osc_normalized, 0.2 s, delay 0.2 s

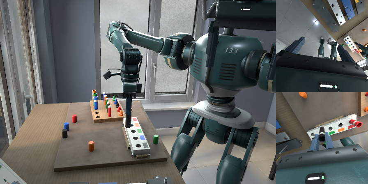R 431 -170 167, 0 -1 -100, -66 -75 0, 20. L 508 226 423, 0 0 -100, 0 -100 0, 110. Base. Camera 950 371 509, -68 -65 -34, -70 71 4

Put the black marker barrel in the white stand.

[0.026, 0.147, -0.047, 0.000, 0.000, 0.000, 0.75, 0.000, 0.000, 0.000, 0.000, 0.000, 0.000, -1.00, 0.000, 0.000, 0.000]
